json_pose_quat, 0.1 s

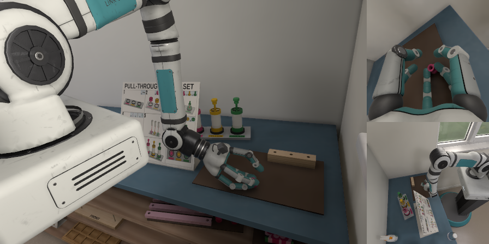R 486 -104 44, 34 -82 -46, -18 42 -89, 36, tips 0 -33 147, 32 -10 147, 15 17 147, -15 16 148, -32 -11 147. Base. Camera -2 -375 495, 61 67 -42, 68 -72 -13
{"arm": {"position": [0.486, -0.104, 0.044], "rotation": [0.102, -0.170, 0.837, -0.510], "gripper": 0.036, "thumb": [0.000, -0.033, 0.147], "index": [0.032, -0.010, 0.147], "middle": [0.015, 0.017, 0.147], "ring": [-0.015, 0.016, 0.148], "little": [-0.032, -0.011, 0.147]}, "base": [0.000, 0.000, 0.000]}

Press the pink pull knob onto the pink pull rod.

{"arm": {"rotation": [0.101, -0.170, 0.838, -0.509], "gripper": 0.020, "middle": [0.007, 0.012, 0.144], "ring": [-0.009, 0.017, 0.146]}}
